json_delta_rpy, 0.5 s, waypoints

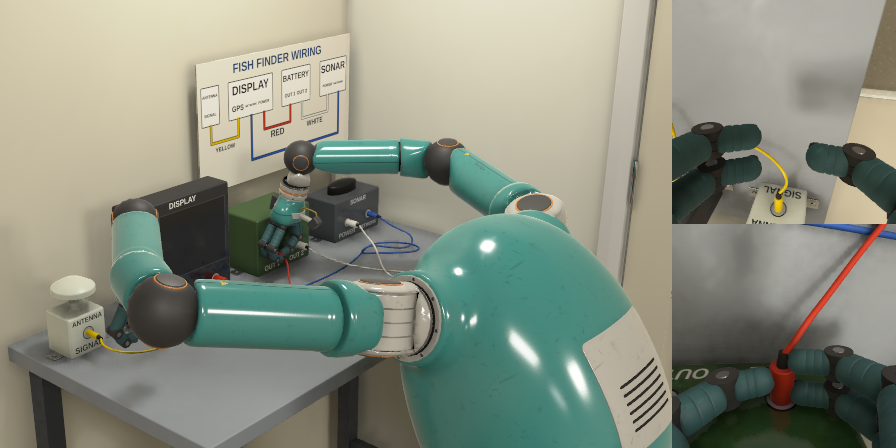R 671 -186 37, 18 11 -98, -10 99 10, 8, tips 0 -14 129, 12 10 131, -12 11 131. L 516 316 98, 20 -18 -96, 2 98 -18, 27, tips 0 22 129, 12 -22 131, -12 -22 131. Base. Camera -684 1293 869, 59 -73 -35, -77 -63 1

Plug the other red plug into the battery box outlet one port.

{"right": {"position": {"x": 1.9, "y": -1.4, "z": 2.0}, "rotation": {"roll": 0.1, "pitch": -0.6, "yaw": 0.0}, "grip": 0.00, "thumb": {"thumb_x": 0.0, "thumb_y": 19.0, "thumb_z": -13.2}, "index": {"index_x": 0.0, "index_y": -17.0, "index_z": -11.0}, "middle": {"middle_x": 0.0, "middle_y": -16.9, "middle_z": -10.8}}, "left": {"position": {"x": 0.9, "y": -0.1, "z": -0.6}, "rotation": {"roll": 0.0, "pitch": 0.1, "yaw": 0.0}, "grip": 0.22, "thumb": {"thumb_x": 0.0, "thumb_y": -0.1, "thumb_z": 0.0}, "index": {"index_x": 0.0, "index_y": -0.3, "index_z": 0.3}, "middle": {"middle_x": 0.0, "middle_y": 0.1, "middle_z": 0.1}}, "base": {"forward": 0.2, "left": 0.0, "turn_left": 0.0}}
